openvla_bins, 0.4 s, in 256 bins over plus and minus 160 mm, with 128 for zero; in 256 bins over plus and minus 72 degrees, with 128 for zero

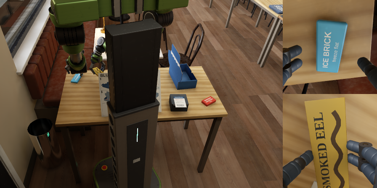R -337 -178 1822, -2 76 65, 82 -36 45, 50, tips 0 -33 145, 12 33 147, -12 33 147. L -533 -168 1884, 0 65 76, -98 -14 12, 88, tips 0 53 145, 12 -52 147, -12 -52 146. Base. Camera 1173, 3 -76 -65

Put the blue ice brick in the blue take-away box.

128 128 128 128 128 128 70 128 128 128 128 128 128 128 128 128 127 139 136 128 128 128 171 128 126 128 128 130 129 128 130 128 128 128 128
